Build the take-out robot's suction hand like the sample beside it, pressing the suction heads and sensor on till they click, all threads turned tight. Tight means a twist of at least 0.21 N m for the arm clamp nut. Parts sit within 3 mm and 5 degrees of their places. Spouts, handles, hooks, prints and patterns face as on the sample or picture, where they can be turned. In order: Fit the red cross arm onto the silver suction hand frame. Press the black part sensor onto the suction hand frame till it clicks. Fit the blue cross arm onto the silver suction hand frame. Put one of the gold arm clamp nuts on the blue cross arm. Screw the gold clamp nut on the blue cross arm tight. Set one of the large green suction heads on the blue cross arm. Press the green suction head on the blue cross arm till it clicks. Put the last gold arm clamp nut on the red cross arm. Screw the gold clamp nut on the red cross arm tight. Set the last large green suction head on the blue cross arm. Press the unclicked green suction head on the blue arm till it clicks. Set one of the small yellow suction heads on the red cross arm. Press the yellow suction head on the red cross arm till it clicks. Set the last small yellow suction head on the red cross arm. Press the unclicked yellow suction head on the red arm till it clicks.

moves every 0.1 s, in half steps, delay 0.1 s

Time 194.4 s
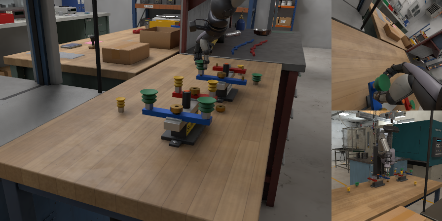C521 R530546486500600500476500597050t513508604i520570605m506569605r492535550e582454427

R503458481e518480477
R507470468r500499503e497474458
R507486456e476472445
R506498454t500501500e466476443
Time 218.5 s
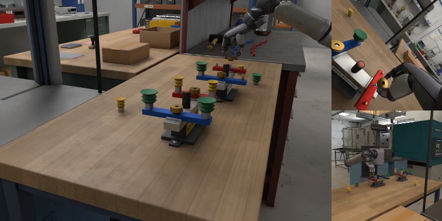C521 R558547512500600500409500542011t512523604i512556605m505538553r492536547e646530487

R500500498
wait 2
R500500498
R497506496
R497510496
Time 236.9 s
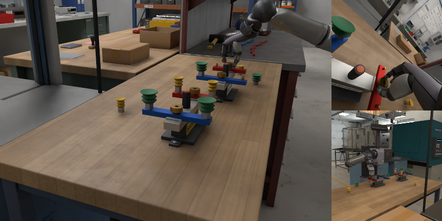C521 R557552512501600498444502583010t512524604i513557605m506536560r492534554e642527489

R500496498504648499500t503516495i504478493m500500497r500500498
R502496498504650499500r500500498e383326526
R502496500504650497500m500500497r500500498
R500496498504650497500r500500498
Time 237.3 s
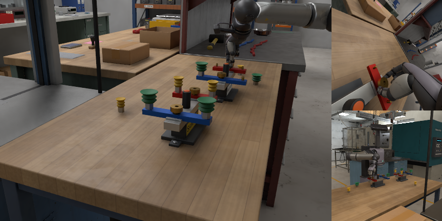C521 R557552512500600498531502595010t513523604i515556606m506536557r492534551e626501495

R497498496504648497500e372400477
R497498496504648497500t503518494i501481493m500500498r500501498e377414466
R497496496502648500500e387426458
R498496498502648500500
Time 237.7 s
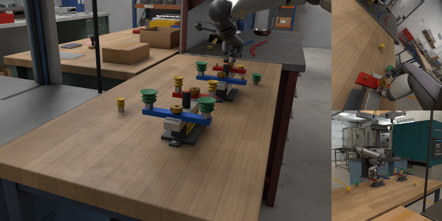C521 R557552512501600499585500552010t512523604i515555605m506536555r492534549e606486490

R498496498502648502500t504519494m500501499r500501498
R498496498502648502500
R498496498502648500500
R498496498500648500500
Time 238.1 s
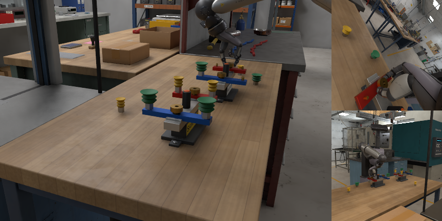C521 R557552512500600500596500474011t512523604i514555605m506537553r492535547e598487488

R498498498500648500500
R500496500500646500500
R502496500498646500500
R502496500498648502500
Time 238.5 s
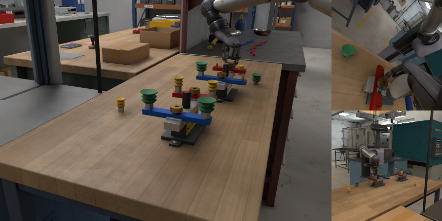C521 R557552512500600501548501412010t513524604i514556606m506537553r492535547e603491491

R502498502498648502500t505517495r500501500
R504498499498644502500e649562517
R501500496498638500500
R497500492498638502500e639670494
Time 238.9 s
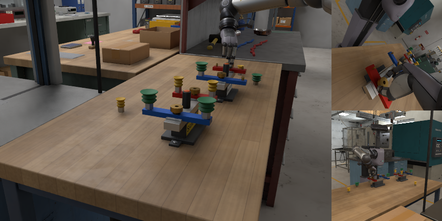C521 R558552513501600501470501405009t513526604i514559606m506537553r492536547e625499494

R495500493498640502500t504513495e614684476
R497498496501650504500
R502496500503654504500
R504494501503618506500t504519494i502482494
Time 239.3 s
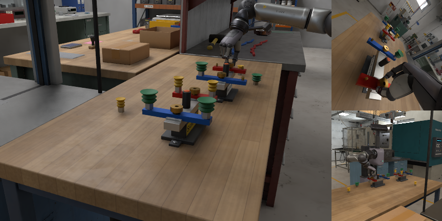C521 R557553512502600499408502461011t514523604i514555605m506537553r492536547e641524491

R504494501503572506500
hold
R502496500
Rt503517495i502479493
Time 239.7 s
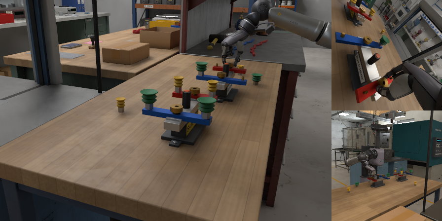C521 R558552512500600499400500490010t515524604i514557606m506537553r492536547e645529487

hold
Rt502514496i502482494
R502496498502498502500t500506498i500492498
R502498498502494500500t500499500i500501500
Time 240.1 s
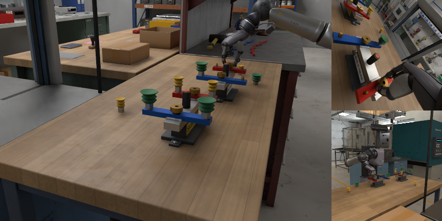C521 R558552512500600499400500491010t516524604i514557606m506537553r492536547e645529487

R502498498502488500500t500498500i500502500
R500498498502480500500t500497500i501502500
R500498498502448500500t500495500i501503500
R500498498500410500500t499495500i500503499m500499503r500499503
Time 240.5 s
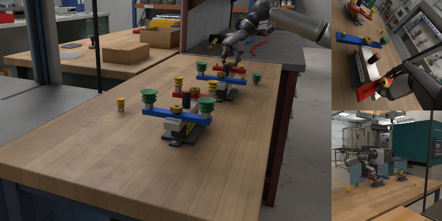C521 R558552512500600500401500484014t515522604i514561606m506537553r492536547e644528488

R498498500500378500500t498496500i499502499m500499506r500499504
R498496500500362502500m500499506r500499504
R498494502500356502500i499500500m500500505r500499505e390346531
R498492502499356504500m500500504r500499504
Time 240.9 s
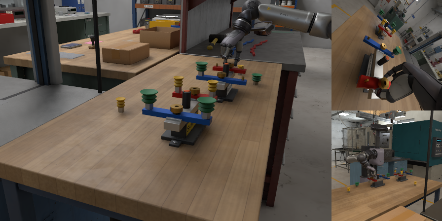C521 R558553512502600501438502421019t514517604i513563605m506536559r492535551e632510494

R494494499499354504500r500499504
R489496496497352505500i499498500
R489498494496352503500
R491498493498352500500
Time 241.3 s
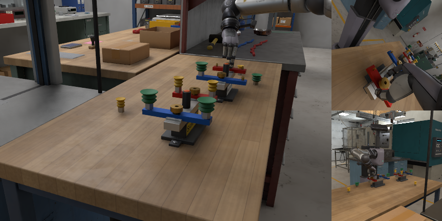C521 R558552513500600501514501401019t513517604i512562605m506536562r492534555e610495494

R495498493498352500500
R499496494500352498500
R499496496500352498500
R499496496500352498500
